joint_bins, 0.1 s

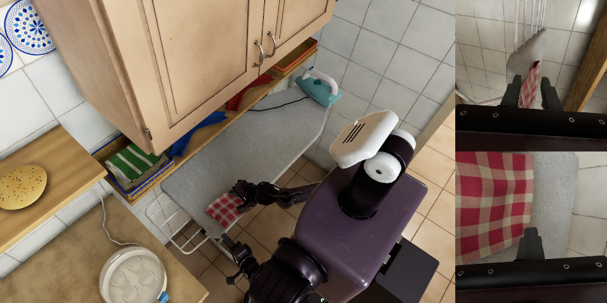R joints 1 26 -53 99 27 -45 -62, 476 -74 945, 71 9 -70, 69 10 72, 0. L joints -9 25 -70 81 60 4 -56, 370 83 910, 96 -17 -24, 25 0 97, 30. Torso joints 944. Base. Camera 41 399 2140, 40 -42 -81, -74 -68 -2

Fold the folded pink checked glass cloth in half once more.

132 122 128 117 125 132 130 0 128 128 128 128 128 128 128 70 128 128 128 128
